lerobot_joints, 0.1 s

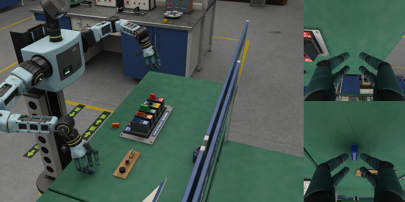R joints -25 79 13 117 67 -62 -69, 451 -401 39, 39 4 -92, -9 100 0, 26, tips 18 -21 131, 19 21 131, -19 21 131, -19 -21 131. L joints 103 90 -98 125 -102 76 130, 454 361 161, 41 2 -91, -5 100 0, 21, tips 19 19 131, 19 -19 131, -19 -19 131, -19 19 131. Torso joints 648. Base. Camera 1017 -1133 939, -31 78 -54, 93 36 -1
{"right_j1.pos": -24.8, "right_j2.pos": 78.9, "right_j3.pos": 13.0, "right_j4.pos": 116.6, "right_j5.pos": 67.5, "right_j6.pos": -61.8, "right_j7.pos": -69.2, "right_grip.pos": 23, "right_thumb_x.pos": 18.3, "right_thumb_y.pos": -21.0, "right_thumb_z.pos": 131.1, "right_index_x.pos": 18.6, "right_index_y.pos": 21.3, "right_index_z.pos": 130.9, "right_middle_x.pos": -18.6, "right_middle_y.pos": 21.2, "right_middle_z.pos": 130.6, "right_ring_x.pos": -18.6, "right_ring_y.pos": -20.8, "right_ring_z.pos": 131.0, "left_j1.pos": 103.1, "left_j2.pos": 89.6, "left_j3.pos": -97.8, "left_j4.pos": 125.2, "left_j5.pos": -102.1, "left_j6.pos": 75.6, "left_j7.pos": 130.1, "left_grip.pos": 19, "left_thumb_x.pos": 18.8, "left_thumb_y.pos": 18.8, "left_thumb_z.pos": 130.8, "left_index_x.pos": 18.6, "left_index_y.pos": -18.7, "left_index_z.pos": 130.7, "left_middle_x.pos": -18.6, "left_middle_y.pos": -19.1, "left_middle_z.pos": 130.9, "left_ring_x.pos": -18.6, "left_ring_y.pos": 19.2, "left_ring_z.pos": 131.1, "t1.pos": 647.6, "forward.pos": 0.0, "left.pos": 0.0, "turn_left.pos": 0.0}

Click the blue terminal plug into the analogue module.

{"right_j1.pos": -24.9, "right_j2.pos": 79.8, "right_j3.pos": 11.6, "right_j4.pos": 116.3, "right_j5.pos": 67.3, "right_j6.pos": -60.1, "right_j7.pos": -68.6, "right_grip.pos": 23, "right_thumb_x.pos": 18.3, "right_thumb_y.pos": -21.0, "right_thumb_z.pos": 131.1, "right_index_x.pos": 18.6, "right_index_y.pos": 21.4, "right_index_z.pos": 130.8, "right_middle_x.pos": -18.6, "right_middle_y.pos": 21.3, "right_middle_z.pos": 130.6, "right_ring_x.pos": -18.6, "right_ring_y.pos": -21.4, "right_ring_z.pos": 131.0, "left_j1.pos": 103.2, "left_j2.pos": 89.6, "left_j3.pos": -97.7, "left_j4.pos": 125.2, "left_j5.pos": -102.0, "left_j6.pos": 75.8, "left_j7.pos": 130.1, "left_grip.pos": 19, "left_thumb_x.pos": 18.8, "left_thumb_y.pos": 18.1, "left_thumb_z.pos": 131.0, "left_index_x.pos": 18.6, "left_index_y.pos": -18.8, "left_index_z.pos": 130.7, "left_middle_x.pos": -18.6, "left_middle_y.pos": -19.2, "left_middle_z.pos": 130.8, "left_ring_x.pos": -18.6, "left_ring_y.pos": 18.7, "left_ring_z.pos": 131.9, "t1.pos": 646.7, "forward.pos": 0.2, "left.pos": 0.2, "turn_left.pos": 0.0}
